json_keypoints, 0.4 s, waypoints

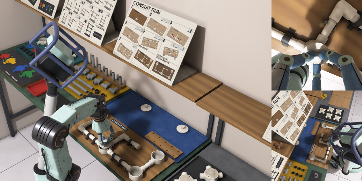R 222 124 73, 13 -1 -99, 39 -92 6, 13, tips 0 -13 145, 11 7 145, -14 8 145. Base. Camera -88 -1115 1294, 29 76 -58, 93 -36 0
{"arm": {"points": [205.9, 125.1, 192.1, 215.5, 138.6, 72.2, 228.4, 108.7, 74.3], "thumb": [0.0, -13.3, 145.3], "index": [11.2, 6.6, 145.3], "middle": [-14.4, 8.2, 145.5]}, "base": [0.0, 0.0, 0.000]}

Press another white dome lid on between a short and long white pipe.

{"arm": {"points": [205.1, 123.3, 192.3, 210.6, 143.2, 71.7, 229.1, 99.1, 74.8], "thumb": [0.0, 15.4, 125.5], "index": [-23.8, -10.4, 115.2], "middle": [21.5, -13.8, 112.5]}, "base": [0.1, -0.1, 0.000]}
